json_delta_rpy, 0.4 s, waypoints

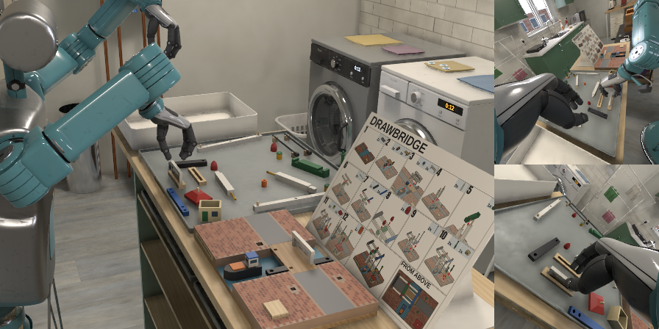R 485 73 81, -1 0 -100, 100 0 -1, 21, tips 15 29 124, 21 65 126, 4 64 125. L 506 275 293, -26 -27 -93, -71 71 0, 20, tips 15 -30 125, 21 -64 125, 4 -65 126. Base. Camera 108 -1336 673, 35 85 -39, 93 -37 1

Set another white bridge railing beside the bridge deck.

{"right": {"position": {"x": -0.1, "y": -0.8, "z": -31.0}, "thumb": {"thumb_x": 0.1, "thumb_y": -0.6, "thumb_z": -0.8}, "index": {"index_x": -0.1, "index_y": -0.7, "index_z": -0.6}, "middle": {"middle_x": 0.0, "middle_y": 0.6, "middle_z": 0.7}}, "left": {"position": {"x": -0.2, "y": 0.2, "z": -0.1}, "grip": 0.20, "thumb": {"thumb_x": 0.2, "thumb_y": 0.0, "thumb_z": 0.0}, "index": {"index_x": -0.2, "index_y": 0.0, "index_z": 0.0}}, "base": {"forward": 0.0, "left": -0.1, "turn_left": 0.0}}
